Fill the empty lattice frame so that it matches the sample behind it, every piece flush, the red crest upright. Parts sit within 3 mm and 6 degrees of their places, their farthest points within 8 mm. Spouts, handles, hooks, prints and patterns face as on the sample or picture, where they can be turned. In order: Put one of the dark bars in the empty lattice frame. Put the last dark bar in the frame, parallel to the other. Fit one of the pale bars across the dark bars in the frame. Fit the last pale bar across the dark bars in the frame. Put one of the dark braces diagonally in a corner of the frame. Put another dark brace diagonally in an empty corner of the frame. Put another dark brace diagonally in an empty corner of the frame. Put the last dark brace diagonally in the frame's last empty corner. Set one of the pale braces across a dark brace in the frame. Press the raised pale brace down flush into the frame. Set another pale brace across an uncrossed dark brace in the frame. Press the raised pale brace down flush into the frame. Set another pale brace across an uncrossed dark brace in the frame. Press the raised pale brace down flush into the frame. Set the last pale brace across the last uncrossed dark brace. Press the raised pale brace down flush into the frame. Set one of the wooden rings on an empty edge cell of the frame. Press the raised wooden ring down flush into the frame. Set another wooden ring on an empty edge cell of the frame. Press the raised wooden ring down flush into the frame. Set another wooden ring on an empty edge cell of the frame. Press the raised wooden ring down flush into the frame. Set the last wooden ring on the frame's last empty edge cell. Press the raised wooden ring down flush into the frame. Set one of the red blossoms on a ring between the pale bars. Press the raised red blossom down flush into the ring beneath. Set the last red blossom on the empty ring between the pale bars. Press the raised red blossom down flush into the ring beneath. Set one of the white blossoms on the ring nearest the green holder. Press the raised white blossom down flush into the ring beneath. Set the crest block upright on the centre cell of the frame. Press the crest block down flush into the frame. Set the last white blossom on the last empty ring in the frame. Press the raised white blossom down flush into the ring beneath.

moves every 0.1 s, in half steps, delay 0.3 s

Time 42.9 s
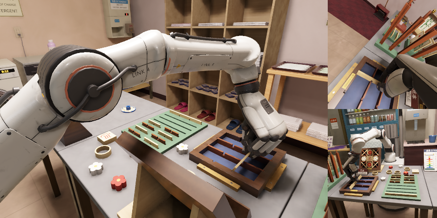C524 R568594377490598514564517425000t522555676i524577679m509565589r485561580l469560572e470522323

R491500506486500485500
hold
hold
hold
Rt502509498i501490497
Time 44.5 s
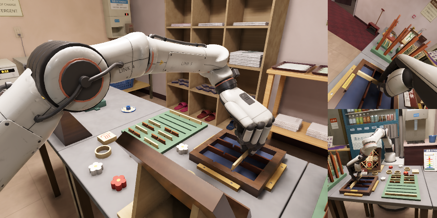C524 R566592378505600499565496424000t522555676i524577679m509565589r485561580l469560572e466522327

hold
R501498498503500503500
R501498498506500507500
R505500495509500512500
R504502493514500517500
R506502492517500518500
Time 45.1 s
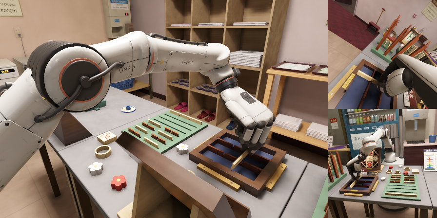C524 R566592378502600501565499424000t522555676i524577679m509565589r485561580l469560572e466522327

R506500492516500517500
R505500495512500514500
R503500495508500508500
R500502498505500505500
R499502496
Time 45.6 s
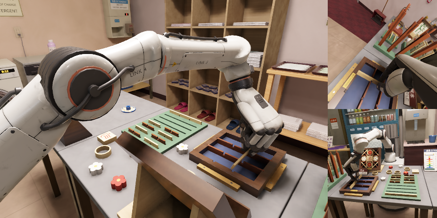C524 R567592377488599513564517425000t522555676i524577679m509565589r485561580l469560572e471524324

R499504496
R501502496
R503502495498500499500
R501502498495500495500
R495502503489500488500
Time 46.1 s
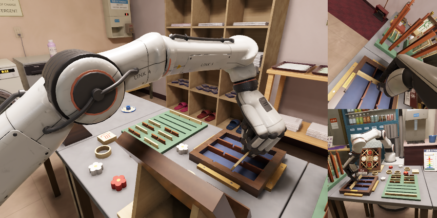C524 R568594377485598515563521425000t522555676i524577679m509565589r485561580l469560572e472525323

R491500506481500480500
R487500507478500477500
R487502507476500477500
R488500509476500477500
R490502509478500477500
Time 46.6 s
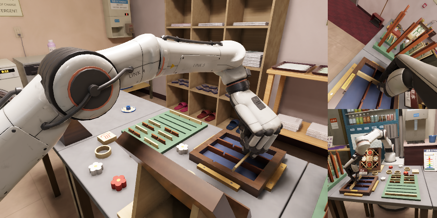C524 R567594377495600505564507424000t522555676i524577679m509565589r485561580l469560572e470524325

R493502504486500485500
hold
R500498498
hold
hold
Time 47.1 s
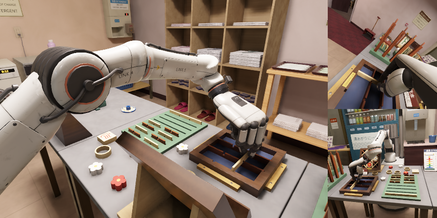C524 R566595378513598488563483425000t522555676i524577679m509565589r485561580l469560572e465525331

R500508498t502517494i502482493m500499502r500500501l501499501
R498516499t504527489i505473488
R498520499t504529487i506470486m500499501
R498518500t504530487i506469486m500500499r500501499l500500499
hold
Rt504529488
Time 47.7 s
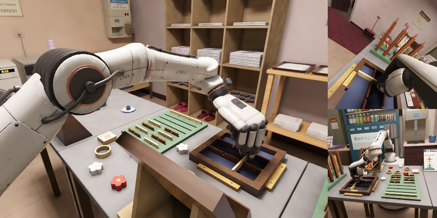C524 R566598378512599488563483425000t522556676i523576678m509564591r486561581l469559573e465525331

Rm500500499
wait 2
R500502498t504524491i505475490r500500499
R500498498t502516495i503482494
Rt501506498i501494498
R498496499t499500500i499500500r500500501
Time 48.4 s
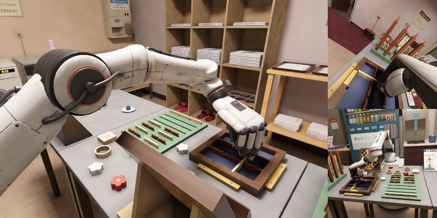C524 R566598379513599488563483425000t522556676i524576679m509564589r486561580l468559572e465526331

R498496499t500499500i500501500
R500494498t500499499i500501499
R500484498t500498499i500502499
R498472500t500497499i499504499
R493458512500494500500t500497500i499504500
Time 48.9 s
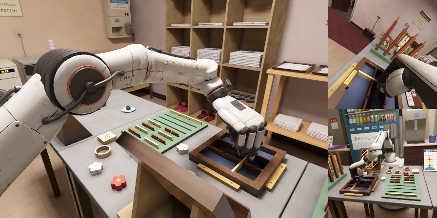C524 R566598379512599488563483425000t521553676i523578679m509564589r486561580l468559572e465525331

R485454524500484502500i499504500m500498504r500499502l501498503
R475464541502474501500t500500501m500499506r500500505l501499505
R468486553503466503500t500500501m500496508r500499506l502496506
R462498563503462503500m499500509r500499504l501498507
R464498562502462501500m499500507r500496506
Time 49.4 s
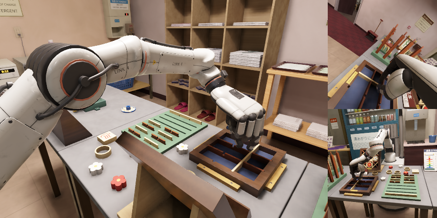C524 R564589383513599490569484430001t521550676i522583678m509562591r486560582l469558574e463523331

R464498562503462503500m500502505r500497505l500501504
R464498562503462503500m500500503r500498505l501500503
R464498562505462503500m500500503
R464496564505460503500r500500502
R466498564503460505500l500500501
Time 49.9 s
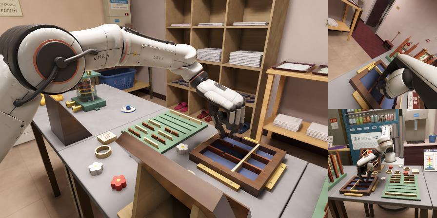C524 R554589400512599495590487458001t521550676i522584678m509562603r486557591l469556583e455516330

R466498562503462505500
R466498562503462503500
R464498564503462503500
R464498564503462503500
R466498564503462505500
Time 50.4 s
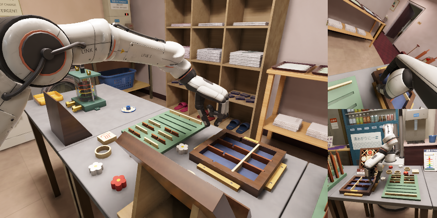C524 R544589420509600500600491496001t521550676i522584678m509561605r486557594l470555585e450513330

R466498564501462506500
R466498564501460504500
R466498564503460503500
R466498564503462503500
R468498563501464504500
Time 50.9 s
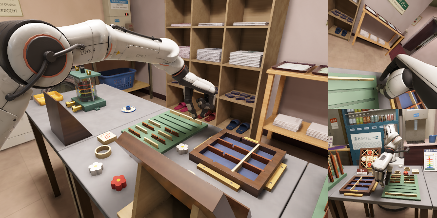C524 R534589438505600501595495532001t521550676i522584678m509561605r486557594l470555585e449515333

R469498559501466504500
R475506547501470504500
R481514533501478504500
R490520517502488501500
R497522505
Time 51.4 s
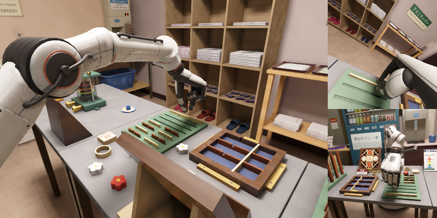C524 R525589454502600500579499561001t521550676i522584678m509561605r486557594l470555585e451522339

R500514498
R501504498
hold
hold
hold
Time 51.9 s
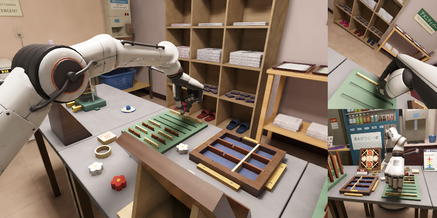C524 R524593457501600501576498565001t521550676i522584678m509561605r486557594l470555585e451524340

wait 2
R500506498
R500512500500500502500
R502516500
R501514498t500502500i500498500
R499514496t500505500i501495500
R500512498
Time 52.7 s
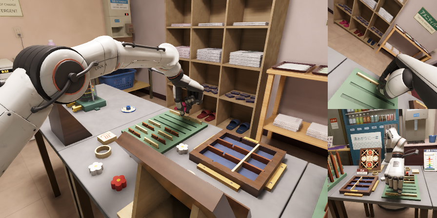C524 R524596457500600501576499565001t521550676i522584678m509561605r486557594l470555585e452525340

R500506498t500504500i501495500
Rt500504500i500495500
Rt500502499i500498499
Rt501506498i501494498m500500497r500501497l500501497
Rt501510496i502491496m500500495r500500496l501501496
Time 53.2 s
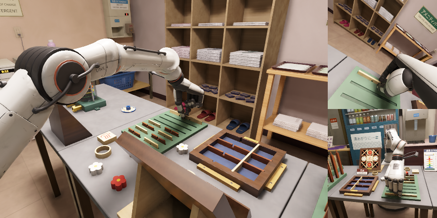C524 R524599457500600501576499565000t521554677i523579679m509561605r486557594l470555585e452525340

Rt501509497r500500496
Rt501509497i502490496m500500495r500500496l501501496
Ri501490497m500500496r500500496
R500496498m500500496r500501496l501501497
R500488498m500500496r500501496l500501497
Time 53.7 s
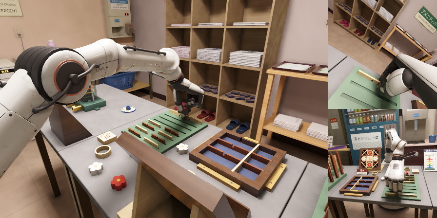C524 R524599457500600501576499565000t522556676i523578678m509562600r486557589l470556581e452525340

R501474496m500500496r499501496l500501497
R502450493500502500500m500500496r499501496l500501497
R505434488500508500500m500501496l500501497
R513446470497520503500
R523472451495530505500m500501497r500502498l500501498
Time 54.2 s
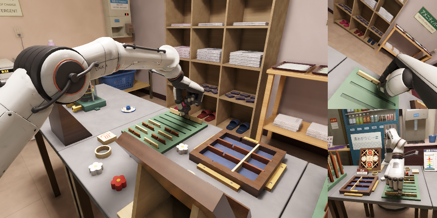C524 R524596457500600501576499565000t521555676i523578678m509562594r486558583l470558575e452525340

R527490444495534505500
R529494441495536505500
R527498442494538508500m500501500r499502499
R529502441494538508500
R529502441496536507500
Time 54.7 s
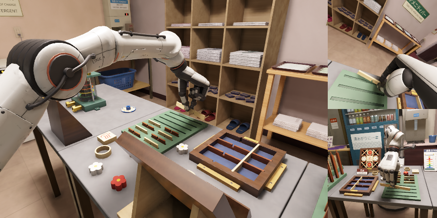C524 R529586447497600500589503545000t521555676i523578678m509563589r486560580l469560572e452522338

R527500442496536507500
R528500439496536507500
R528500439496536507500
R526500440496538507500
R528500439498538507500
